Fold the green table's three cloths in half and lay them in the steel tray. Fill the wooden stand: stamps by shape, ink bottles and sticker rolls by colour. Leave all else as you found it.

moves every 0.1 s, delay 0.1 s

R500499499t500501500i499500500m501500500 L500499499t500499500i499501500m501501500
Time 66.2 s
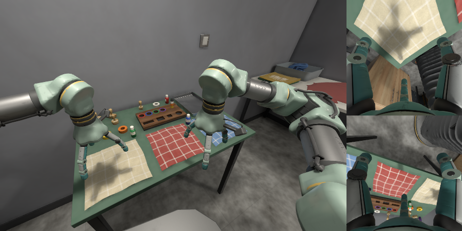C535 R529592331500600500405500468142t500418647i571541647m429541647e596554327 L437600328500600500595500532142t500582647i571459647m429459647e386543279 E481535

R498499499t500509500i492496500m508496500 L499499499500499500500t500491500i492505500m508505500
R496499500t500512500i490494500m510494500 L498500499500498500500t500488500i490506500m510506500
R493499501t500511500i491494500m509494500 L497500498500497500500t500489500i490505500m510505500
R489499502500499500500t500508499i491495499m509495499 L496501498500495500500t500492500i491505500m509505500
R485500503t500506500i491495500m509495500 L495502498500494500500t500494500i490505500m510505500
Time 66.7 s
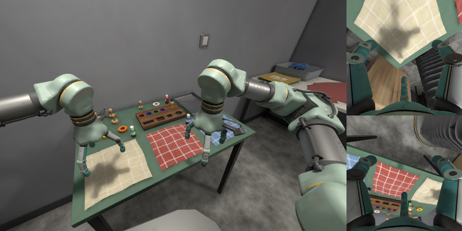C535 R528593332500600500405500468122t500431647i560535647m440535647e594554328 L437600328500600500594500534122t500569647i560465647m440465647e386543279 E481535

R482501504500498500500t500505500i491495500m509495500 L493503498500492500500t500495500i490506500m510506500
R478502505t500506500i490494500m510494500 L491504498500490500500t500495500i491506500m509506500
R475502507501498500500t500507500i490494500m510494500 L490505498500488500500t500493500i490506500m510506500
R471503507501498500500t500508500i490494500m510494500 L489505499501486500500t500492500i490506500m510506500
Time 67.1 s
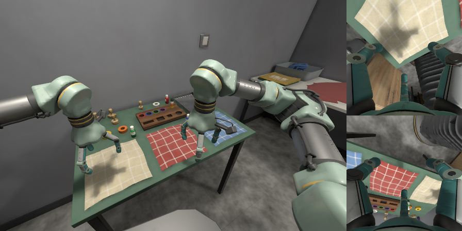C535 R523593333500600499406500467103t500437647i550529647m450529647e590554331 L435602328500600500591500541103t500563647i550471647m450471647e385544278 E481535

R469504508501497500500t500508500i490494500m510494500 L488506499501485500500t500492500i490506500m510506500
R469505509500497500500t500508500i490494500m510494500 L488506498500485500500t500492500i490506500m510506500
R469506509500497500500t500508500i490494500m510494500 L488506498500485500500t500492500i489506500m511506500
R469506509t500508500i495497500m505497500 L488506498500484500500t500492500i495502500m505502500
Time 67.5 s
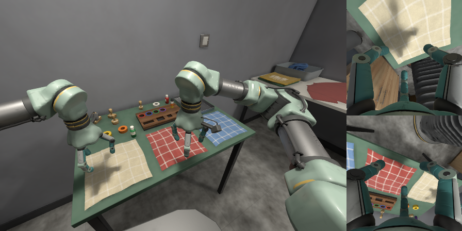C535 R512595337500600500407500464075t500448647i537521647m463521647e578555335 L431604328500600500582500558075t500552647i537479647m463479647e382547276 E481535

R469507509500498500500t500511500i495497500m505497500 L488506498500484500500t500489500i495503500m505503500
R470507509501497501500t500512500 L488506498500484500500t500488500
R470508510501497501500t500503500i495497499m505497499 L487506498500485500500t500499499i497502499m503502499
R470509510501497500500t500511497i484491494m516491494 L488506498500485500500t500492498i488507496m512507496
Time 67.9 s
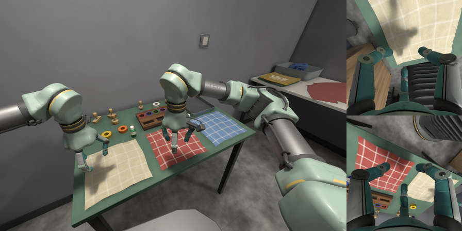C535 R501598340500600500408500461058t500461647i531518647m469518647e568556338 L427607328500600500570500572057t500539647i531482647m469482647e380549274 E481535

R471509509500498500500t500504499i496498499m504498499 L488506499500485500500t500496500i500500499m500500499
R471509509500497500500t500512497i490494496m510494496 L488506499500484500500t500491499i492504498m508504498
R471509509t500499502i508505503m492505503 L488507499500484500500t500499501i505497502m495497502
R472509510500498500500 L488507498500484500500
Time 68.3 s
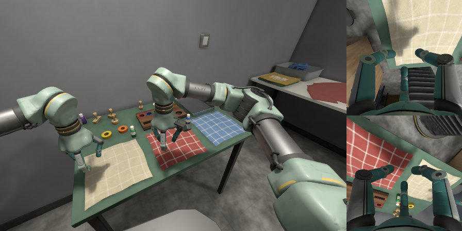C535 R491601344500600500409500458037t500470645i521512644m479512644e559557339 L422609328500600500556500583044t500533646i525486645m475486645e378551272 E481535

R472510510501498501500t500495502i509505503m491505503 L489506498500485500500
R472510510501498501500 L488506498501485500500
R472511510501498501500 L488506498500485500500
R473512510500498500500 L488506498500485500500
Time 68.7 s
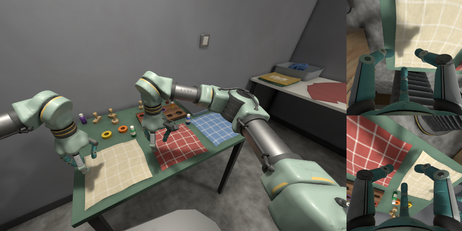C535 R483605347500600500410500456053t500465647i530517647m470517647e552558339 L419611327501600500542500591052t500535647i529483647m471483647e377553271 E481535

R474514510 L489506499500484500500
R475515510500499500500 L489506499500485501500
R476515509 L489506499500485501500
R478514509501499501500 L490505498500486500500
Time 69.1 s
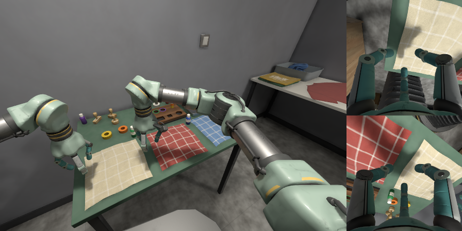C535 R474609351500600499411500455053t500465647i530517647m470517647e542560339 L415614327501600500525500597052t500535647i529483647m471483647e375556269 E481535

R480513508 L492504498500488500500
R484511506501498500500 L493503499500490500500
R487509505 L494503499500492500500
R490507504500499500500 L496502499500493500500
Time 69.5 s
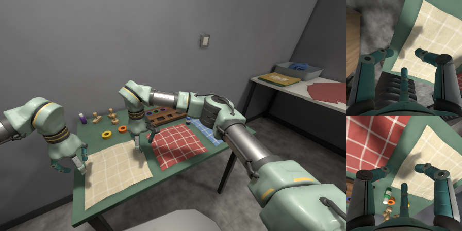C535 R466615354500600500412500453053t500465647i530517647m470517647e534563338 L411616327500600500509500600052t500535647i529483647m471483647e374558267 E481535

R493505503 L497501499500495500500
R496502501 L499500499
L500499499500498501500
R500499499
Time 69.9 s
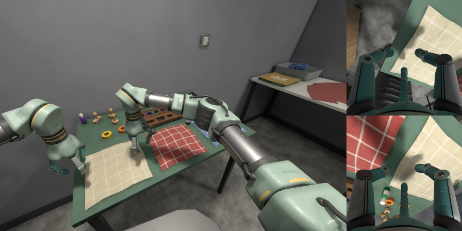C535 R463617355500600500412500453053t500465647i530517647m470517647e531564337 L410617327501600500504500600052t500535647i529483647m471483647e374558266 E481535

hold
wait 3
R502498499 L502498499
L503497498
R503497499
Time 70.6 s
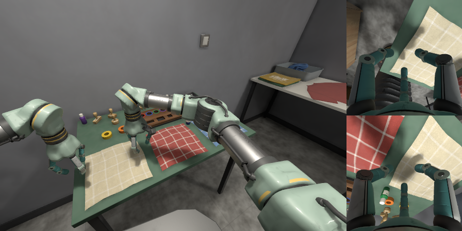C535 R463617355500600500412500453053t500465647i530517647m470517647e531564337 L410617327500600500503500600052t500535647i529483647m471483647e374558266 E481535

hold
L501498499
R501499499
hold
L501499500
R502500499 L501500500
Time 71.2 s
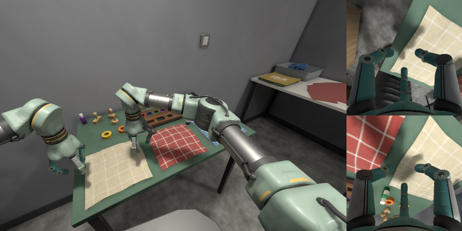C535 R464616355500600500412500453053t500465647i530517647m470517647e532564337 L410617327500600500503500600053t500535647i529483647m471483647e374558266 E481535

R503502500 L502503500
R504506501 L503506500
R505509501 L504509501
R505512501 L504511502
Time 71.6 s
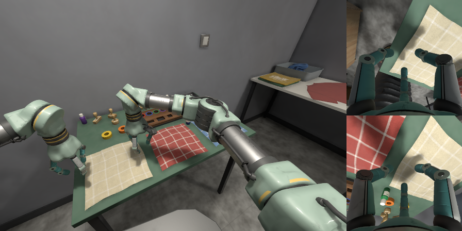C535 R464618356500600500412500453053t500465647i530517647m470517647e532564337 L410618327500600500503500600053t500535647i529483647m471483647e374559267 E481535

R505513502 L504513502
R505514502 L504513501
R504514502 L504514501
R504514501 L503513501
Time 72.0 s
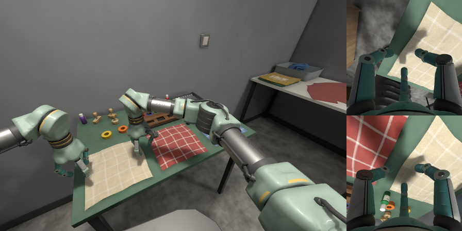C535 R465623356500600500412500453053t500465647i530517647m470517647e533567337 L411623328500600500503500600053t500535647i529483647m471483647e374561268 E481535

R503514500 L502514500
R502514500 L502514499
R501514499 L501514499
R501514499 L501513499
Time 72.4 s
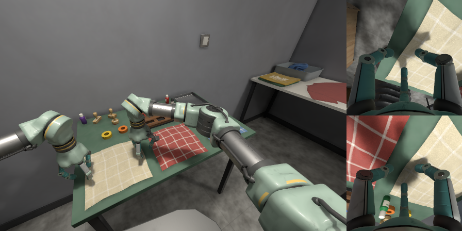C535 R466628357500600500412500453053t500465647i530517647m470517647e534571337 L412629328500600500503500600053t500535647i529483647m471483647e375565268 E481535

R501513499 L501512499
R501510499 L501509500
R501506499 L501506500
R501503499
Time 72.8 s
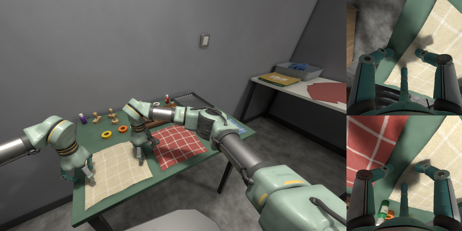C535 R466633357500600500412500453053t500465647i530517647m470517647e534574337 L412632328500600500503500600053t500535647i529483647m471483647e375567268 E481535

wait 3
L501499499
R501500499 L501500499
R501501499 L501501499
Lm499499500
R501502499 L501501499
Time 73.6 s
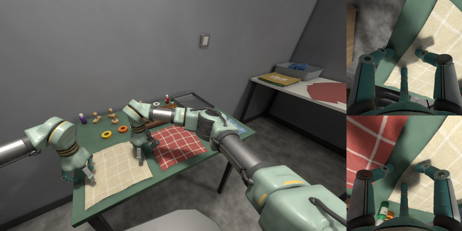C535 R466633357500600500412500453053t500465647i530517647m470517647e533575337 L412633328500600500503500600053t500535647i529483647m471483646e375568268 E481535

Ri501501500
Lm498499500
Rm499501500
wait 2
Rt500509500i493497501m507497501 Lt500491500i493504500m506504501
R501501499t500513500i490495501m510495501 L502501499t500488500i490506500m509505501
Ri490495500m510495500 L502501499t500488500m510506501
Ri500501499m500501499 L501501500500500500500m500501500
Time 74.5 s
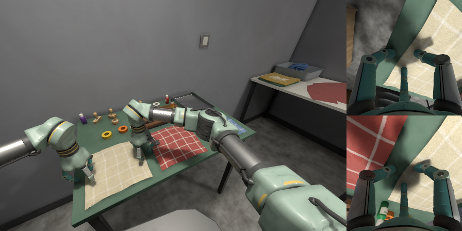C535 R465633357500600500412500453043t500475647i528516648m473515648e533575337 L412633328500600500503500600040t500526647i523487647m473484647e375568269 E481535

Rt500507497i488494495m510495496 Lt500494498i493504497m509506496
Rt500501500i497499499m504497500 Lt500485493i481511490m522513489
Rt500508497i487493496m511493496 Lt500478489i474515483m531519483
Rt500515493i480489491m520487490 Lt500484492i481511488m521512488
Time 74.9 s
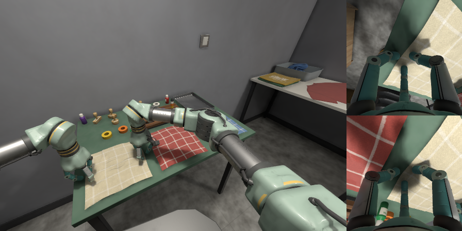C535 R465633357500600500412500453031t500481645i523513645m479513646e533575337 L412633328501600500503500600021t500518645i514492644m481489644e375568269 E481535

Rt500523488i472484483m528483482 Lt500512506i514492508m489494508
Rt500494503i505503503m494503503 Lt500514506m488492508
Rt500484506i512508508m488506507 L501498499
Rt500481507i515512510m485506508 Lt500507502
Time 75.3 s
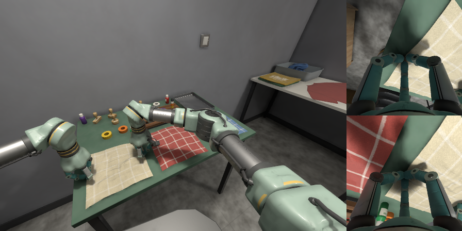C535 R466634357500600500412500453008t500489643i511505641m489507642e533575337 L412633328500600500503500600019t500517645i515491645m485492645e375568268 E481535

Rt500491503i507505504m492504504 Lt500505502m496498502
Rt500496501m494503502 Lm497498502
Ri504503502m495503502 Lt500504501
R501499500t500499500m494503502 L501499500t500504501m496497501
Rt500501500 Lt500504502
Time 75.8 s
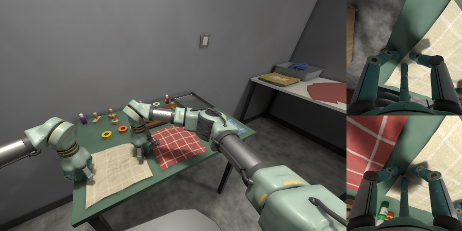C535 R466633357500600500412500453028t500475647i518511646m482510646e533575337 L412633328500600500503500600026t500521646i519489647m483490646e375568268 E481535

Rt500502500i505503502 Lm496497502
Rt500503499
Ri504502501 Lm497498501
R500500498t500506499i496497500m504498500 L501499499t500503501m497498501
R500500498501500499500t500505500i495497500m505497500 L501497499
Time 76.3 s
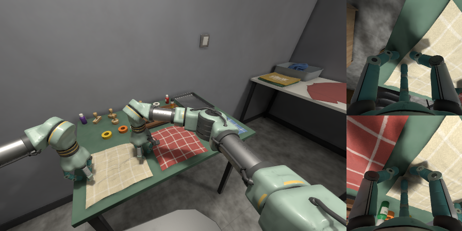C535 R466633357500600500412500453029t500478647i520512647m480512647e533574337 L412633328500600500503500600028t500522647i519489647m481489647e375568268 E481535

R499501498501500498500t500504500i495497499m505497499 L501495499
R499502498502500497500t500504500i493497499m506497499 L501494499
R499502499t500505500i497499499m506497499 L501494499t500499499m501501499
R499502499502500498500i498500499 L502495500499500501500t500498499m502502499
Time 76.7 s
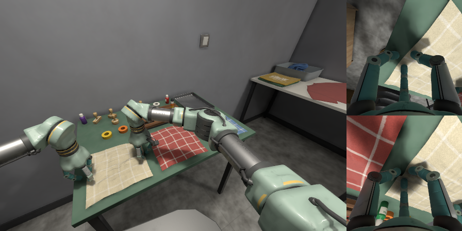C535 R465633357502600501412502453020t500483646i518509647m484509647e532574337 L412632328500600500503500600031t500525648i519489647m478487648e375567268 E481535

R499502500502500498500t500504500m504498500 L502497501499500502500t500498499
Rt500504500m504498500 Lm502501500
Rt500504500i498502500m504498500 Lt500499500
Rt500505500i499502500m505498500 L501498499
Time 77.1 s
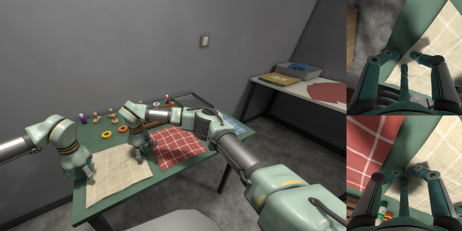C535 R465633356504600503412505453012t500489647i518508647m489506647e530573336 L412631328499600499503501600028t500523647i519489647m481489647e376566269 E481535

Rt500505500m505497500
Rt500505500m500499500
Rt500503499i499501500m502498499 Lt500503500i503498500m497498500
R501503498t500511494i487493495m514491492 L502499500500500501500t500511500i510494500m490494500
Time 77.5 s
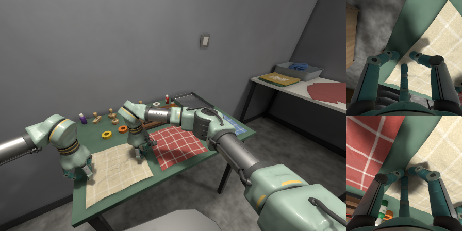C535 R465633357504600503412505453010t500491648i517509647m491506648e530573336 L412631328499600499503501600028t500522647i519489647m481489647e376566269 E481535

Rt500520487i476487486m525484482 L503498500499500502500t500512500i511493500m489494500
R500502497t500527481i470483477m533480471
R500502496i474487480 L504498500499500503500
Ri480491485 L504498500499500503500i502499500
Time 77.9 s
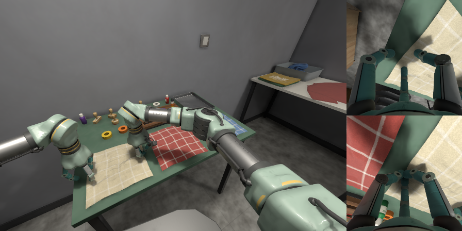C535 R464633357504600503412505453000t500494646i506501641m492507647e530573336 L413631328497600499503502600050t500534647i529483647m471484647e376566270 E481535

R499502495m532479472 L504498500498500503500
L503498501498500503500
L503498501498500503500
L503498501499500503500
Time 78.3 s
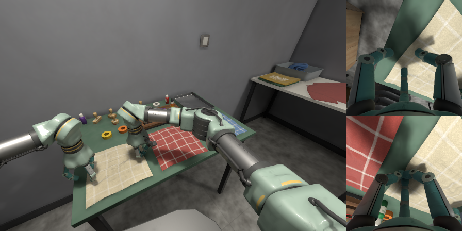C535 R464633356504600503412505453000t500494646i505501641m492507647e530573336 L413631329494600496503504600053t500535647i530482647m470483647e378565273 E481535

L503498500499500503500
hold
hold
hold
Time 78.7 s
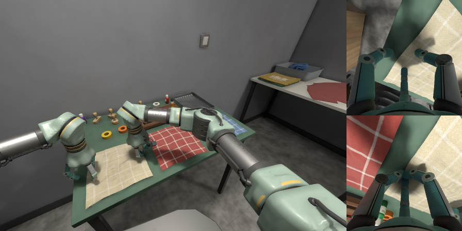C535 R464633356504600503412505453000t500494646i505501641m492507647e530573336 L414631329491599495503505600053t500535647i530482647m470483647e379564274 E481535

R500500497 L501500499
R500498497 L501501499
R500495497 L500503499
R500493498 L500503499
R500490498 L500503499
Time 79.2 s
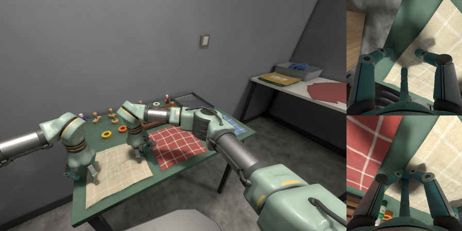C535 R464632356505600503412505453000t500494646i506501641m493507647e530572336 L414631329491599495503505600053t500535647i530482647m470483647e380564274 E481535

R500489498 L500503499
R500490498 L500503499
R500492499 L500502499
L500502499
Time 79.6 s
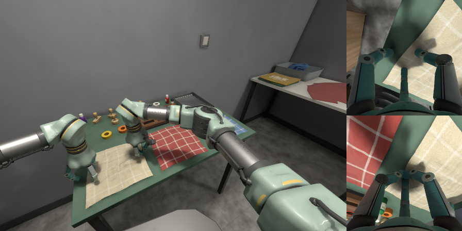C535 R464629356504600503412505453000t500494646i506501641m493507647e529571336 L414633329491599495503505600053t500535647i530482647m470483647e379565274 E481535

hold
R501498499 Lt500501500
hold
hold
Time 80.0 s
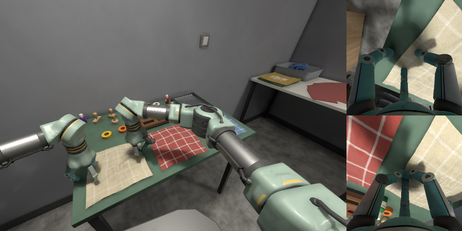C535 R463629356504600503412505453000t500494646i506501641m493507647e529570336 L414633329491599495503505600053t500534647i530482647m470482647e379565274 E481535

hold
hold
L501502499t500496500i495503500m504503500
L502502500
Lt500495500
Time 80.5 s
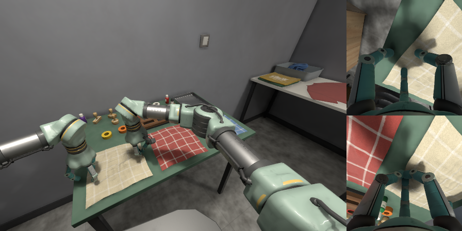C535 R463629356504600503412505453000t500494646i506501641m493507647e529570337 L414633329491599496503505600050t500533647i527484647m471482647e379565274 E481535

L503502500t500495500i495503500m504503500
L503502500t500495500i495503500m504504500
L503502500t500495500
L503502500t500494500i495503500m504505500
